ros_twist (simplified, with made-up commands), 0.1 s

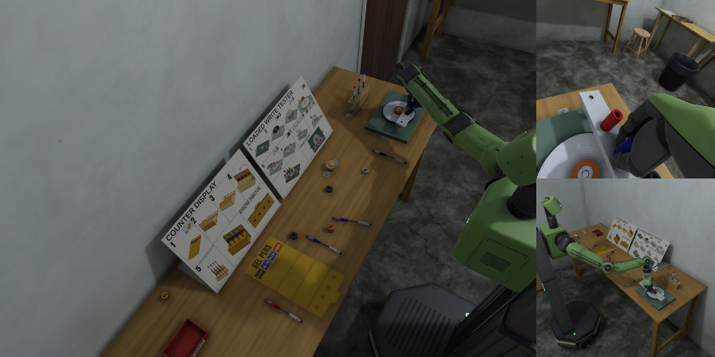R 497 -626 106, 27 -4 -96, -76 -63 -18, 11, tips 16 33 124, 24 57 125, 6 61 125, -10 43 56. Base. Camera 176 646 1294, 42 -43 -80, -81 -58 -11

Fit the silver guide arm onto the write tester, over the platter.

twist: {linear: {x: -0.001, y: 0.007, z: -0.001}, angular: {x: 0.04, y: -0.01, z: 0.04}}
gripper: {position: 0.000}
thumb: {thumb_x: 0.000, thumb_y: 0.000, thumb_z: 0.000}
index: {index_x: 0.000, index_y: 0.000, index_z: 0.000}
middle: {middle_x: 0.000, middle_y: 0.000, middle_z: 0.000}
ring: {ring_x: 0.000, ring_y: 0.000, ring_z: 0.000}
cmd_vel: {linear: {x: 0.000, y: 0.000}, angular: {z: 0.00}}
